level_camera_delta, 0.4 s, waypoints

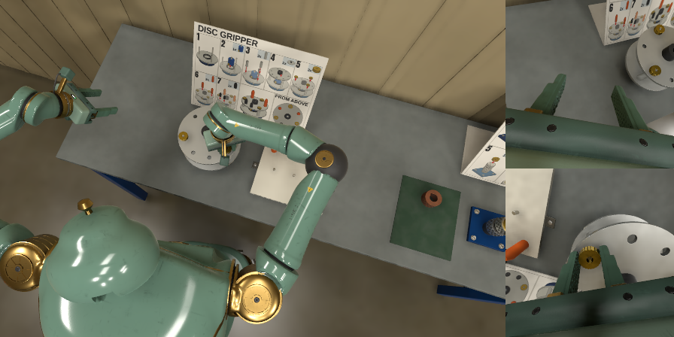R -70 1012 356, 0 100 -2, -96 0 -28, 29. L -414 898 457, 47 76 45, 69 1 -73, 66. Base. Camera 2007, 1 96 28, 100 -1 0

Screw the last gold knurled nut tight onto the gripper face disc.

R500503501501592498491 L500500501 B500500500
